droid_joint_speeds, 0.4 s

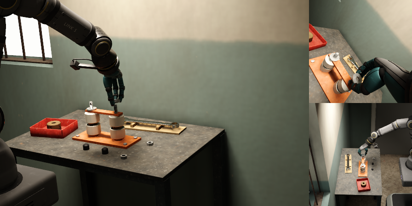R joints 35 10 23 115 26 23 -45, 503 -45 930, 0 0 -100, 98 19 0, 24, tips 13 21 104, 20 58 105, 5 57 105. Torso joints 492. Base. Camera -609 -860 1319, 82 50 -28, 51 -86 -6

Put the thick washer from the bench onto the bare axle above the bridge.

[0.00, 0.00, 0.00, 0.01, 0.00, -0.01, 0.01, 0.88, 0.000, 0.000, 0.000, 0.000, 0.000, 0.000, 0.000, 0.000, 0.000, 0.000, 0.000, 0.000, 0.000]
